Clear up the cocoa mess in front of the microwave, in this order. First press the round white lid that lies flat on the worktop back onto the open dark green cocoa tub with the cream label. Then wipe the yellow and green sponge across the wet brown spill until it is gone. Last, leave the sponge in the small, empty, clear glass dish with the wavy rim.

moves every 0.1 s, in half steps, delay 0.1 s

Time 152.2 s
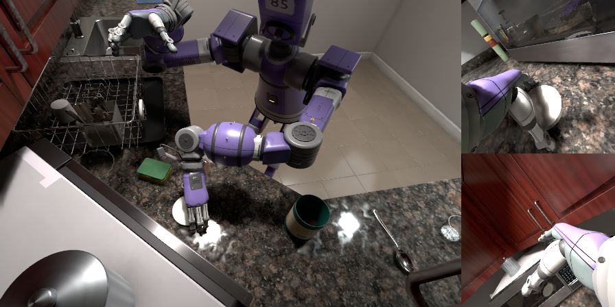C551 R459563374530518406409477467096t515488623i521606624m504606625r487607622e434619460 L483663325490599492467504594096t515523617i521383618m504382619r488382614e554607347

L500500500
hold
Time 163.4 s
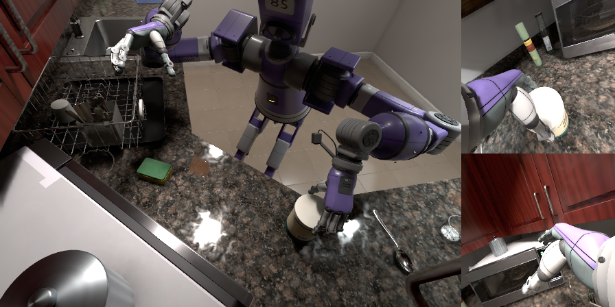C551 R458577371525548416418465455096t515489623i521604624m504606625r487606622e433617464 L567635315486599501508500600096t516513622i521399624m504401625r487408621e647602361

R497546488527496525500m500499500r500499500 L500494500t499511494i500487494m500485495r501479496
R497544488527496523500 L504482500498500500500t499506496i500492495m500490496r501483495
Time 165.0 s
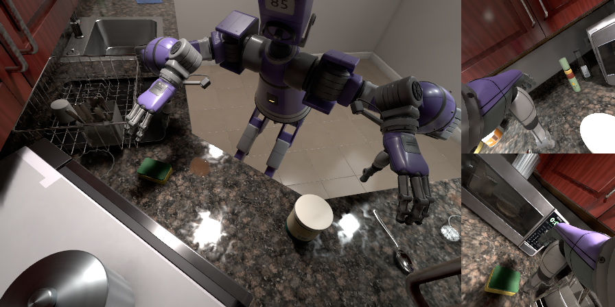C551 R454620363471593479456467416096t515491624i521602625m504603625r488603622e435613448 L590602309492591459499542591096t515521618i521386619m504384620r488384617e658602375

R501550488527496525500r500499500e509494469
R501548488525496526500e509484471
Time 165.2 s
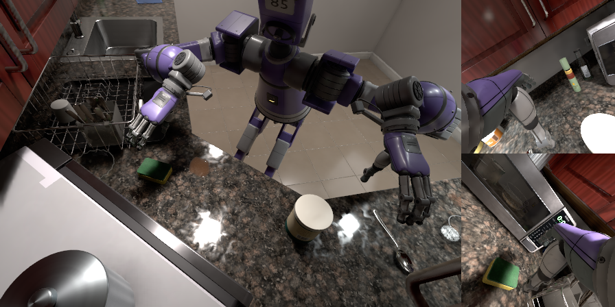C551 R454626362462592488460472413094t515492624i521602625m504602625r488603622e436614444 L590602309492591459499541591096t515521618i521386619m504384620r488384617e658602375

R499550488525496524500m500499500e509480473
R499552488527496523500e511480469
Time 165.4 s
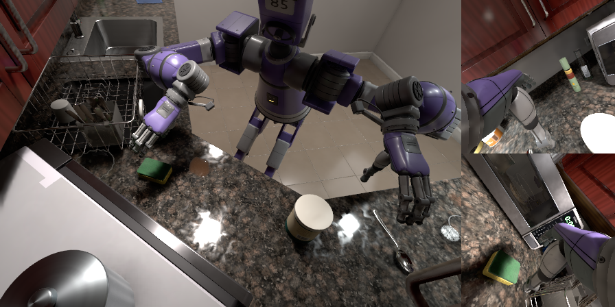C551 R453631361453588496464477410094t515492624i521601625m504602625r488602622e437612441 L590602309492591459499541591096t515521618i521386619m504384620r488384617e658602375

R499552488527496525500t500501500i500499500r500499500e512480465
R499550488525496526500e516482462
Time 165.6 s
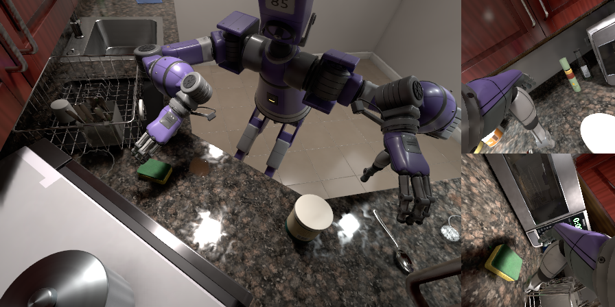C551 R453636360446584504467483407094t515492624i521601625m504601625r488602622e438610437 L590602309492591459499541591096t515521618i521386619m504384620r488384617e658602375

R499548488525496524500e518482462
R499546490522496520500e519482466
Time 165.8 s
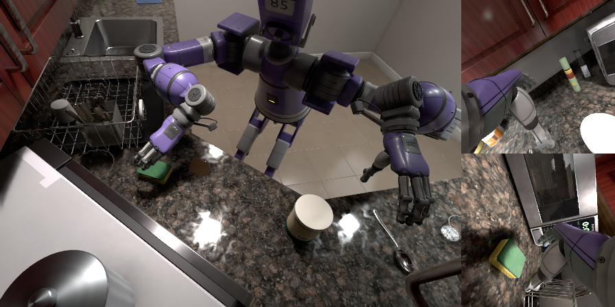C551 R452642359437577511470489405092t515493624i521600625m504601625r488601622e440608433 L590602309492591459499541591096t515521618i521386619m504384620r488384617e658602374

R499538492518496516500e517482470
R499524494513498513500e514484476
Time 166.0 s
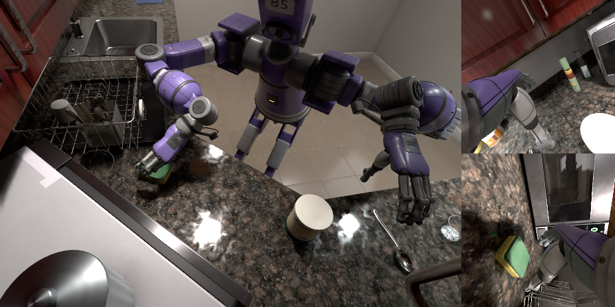C551 R452647358431570517472495404092t515493624i521600625m504601625r488601622e442606429 L590602309492591459499541591096t515521618i521386619m504384620r488384617e658602375

R502516498509498507500e508490485
Re505492493
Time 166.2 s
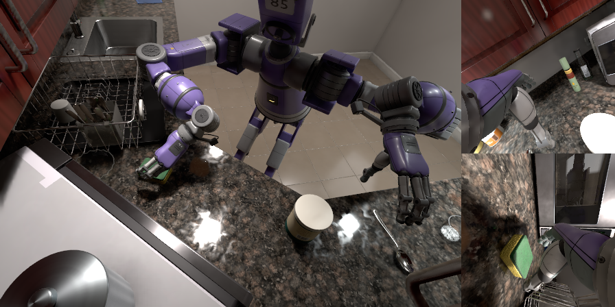C551 R451650357427565520473499404092t515493624i521600625m504601625r488601622e444604426 L590602309492591459499541591096t515521618i521386619m504384620r488384617e658602375

R500504500500500500500
hold
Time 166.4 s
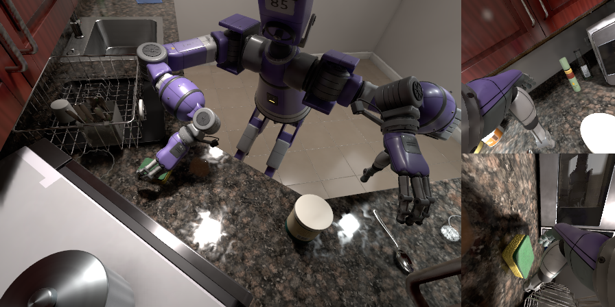C551 R452650357426564521473500404092t515493624i521600625m504601625r488601622e444603426 L590602309492591459499541591096t515521618i521386619m504384620r488384617e658602375

hold
R500510500t500502500i500498500m500497500r500498500
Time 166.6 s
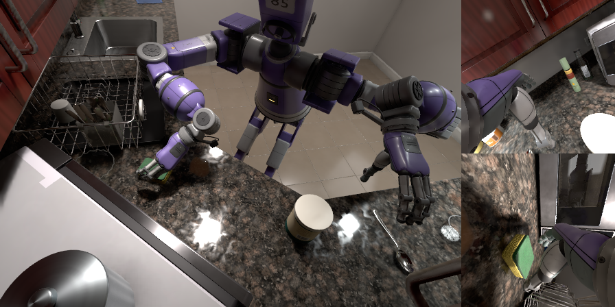C551 R452651357426564521473500404092t515493624i521600625m504601625r488601622e444603426 L590602309492591459499541591096t515521618i521386619m504384620r488384617e658602375

R500520502t500505500i500496500r500497500e502498496
R500532502t500504501i500498501m500499500r500495500e505492491
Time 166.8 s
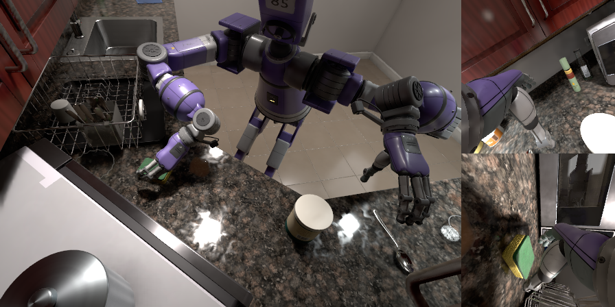C551 R452651357426564521473500404091t515494624i521600625m504601625r488601622e444604426 L590602309492591459499541591096t515521618i521386619m504384620r488384617e658602375

R500536500t500513501i500493501m500497500r500495500e505494491
R500528500t500502500i500497500r500498500e507492491
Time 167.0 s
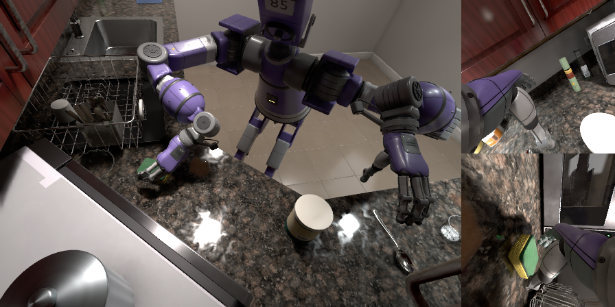C551 R452655357426564521473500404086t515497624i521597625m504599625r488598622e445603425 L590602309492591459499541591096t515521618i521386619m504384620r488384617e658602374

R500520502t500507500i500497500r500499500e505494493
R500508500t500496499i500501499m500497500e504496496
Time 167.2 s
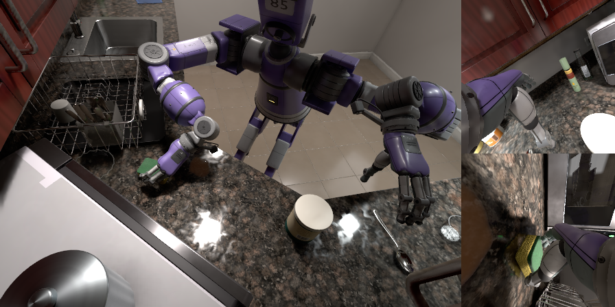C551 R452658357426564521473500404076t515504625i521593626m504597625r488595622e445602424 L590602309492591459499541591096t515521618i521386619m504384620r488384617e658602374

Rm500498500r500499500
hold
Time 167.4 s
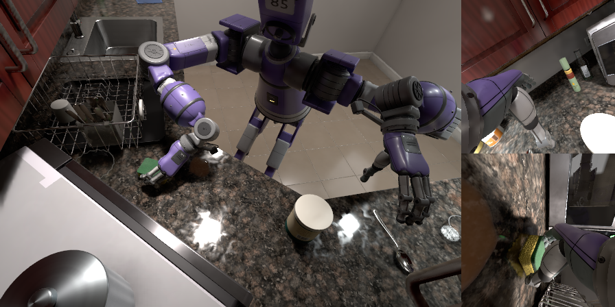C551 R452660358426564521473500404076t515503624i521594626m504596625r488596622e446602423 L590602309492591459499541591096t515521618i521386619m504384620r488384617e658602375

Rt500504500i500497500m500497500r500497500
Rt500511500i500491500m500492500r500492500
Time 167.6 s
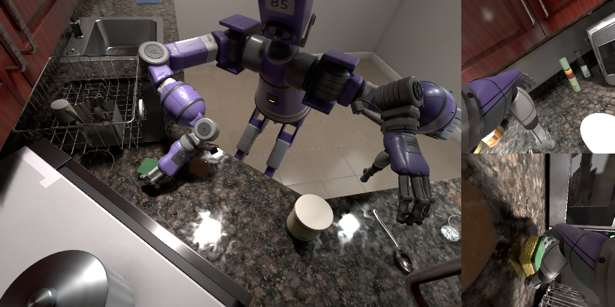C551 R452659357426564521473500404079t515500624i521594625m504595625r488595622e446602423 L590602309492591459499541591096t515521618i521386619m504384620r488384617e658602375

Rt500514500i500487500m500488500r500488500
Rt500513500i500487500m500488500r500488500
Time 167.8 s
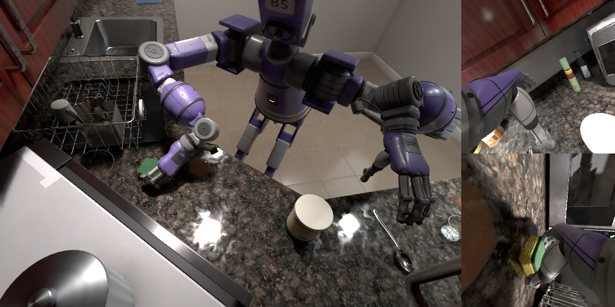C551 R452659357426564521473500404075t515502624i521592625m504593625r488594622e446602423 L590602309492591459499541591096t515521618i521386619m504384620r488384617e658602375

Rt500505500i500494500m500489500r500489500
Ri500495500m500495500r500495500
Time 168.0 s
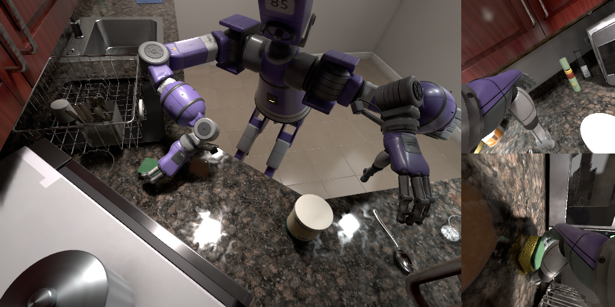C551 R452659357426564521473500404057t515511624i521583625m504584625r488584622e446602423 L590602309492591459499541591096t515521618i521386619m504384620r488384617e658602375

Rt500504500i500495500m500495500r500496500
hold
